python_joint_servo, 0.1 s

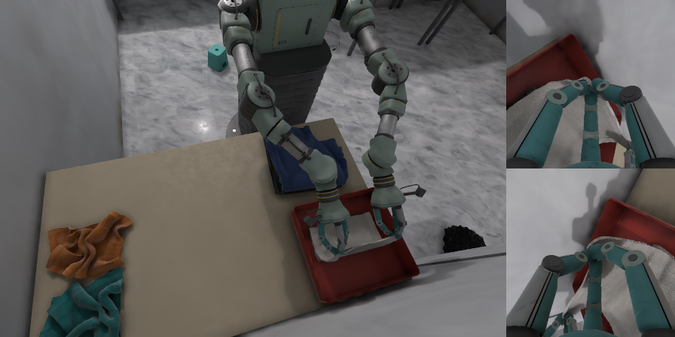R joints 86 7 -105 43 -156 41 75, 861 -100 153, 90 0 -44, -43 17 -88, 1, tips 0 -4 145, 12 0 144, -4 10 143. L joints 86 5 -106 41 -156 40 68, 862 90 145, 90 0 -44, 44 0 90, 0, tips 0 9 148, 3 -5 147, -7 -3 149. Torso joints 308. Base. Camera 886 -409 897, -41 16 -90, 27 96 5
right.servo_j([1.506, 0.125, -1.834, 0.754, -2.715, 0.719, 1.316])
right.gripper.move(0.001)
right.move_thumb(0.000, -0.004, 0.145)
right.move_index(0.012, 0.000, 0.144)
right.move_middle(-0.004, 0.010, 0.143)
left.servo_j([1.495, 0.095, -1.859, 0.720, -2.725, 0.701, 1.182])
left.gripper.move(0.000)
left.move_thumb(0.000, 0.009, 0.148)
left.move_index(0.003, -0.005, 0.147)
left.move_middle(-0.007, -0.003, 0.149)
torso.move(0.308)
base.move(0.000, 0.000, 0.000)

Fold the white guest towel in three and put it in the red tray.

right.servo_j([1.530, 0.168, -1.846, 0.867, -2.699, 0.792, 1.306])
right.gripper.move(0.024)
right.move_thumb(0.000, 0.020, 0.128)
right.move_index(-0.016, -0.009, 0.123)
right.move_middle(0.019, -0.011, 0.122)
left.servo_j([1.524, 0.137, -1.876, 0.840, -2.703, 0.791, 1.165])
left.gripper.move(0.042)
left.move_thumb(0.000, -0.021, 0.127)
left.move_index(-0.029, 0.016, 0.116)
left.move_middle(0.029, 0.017, 0.115)
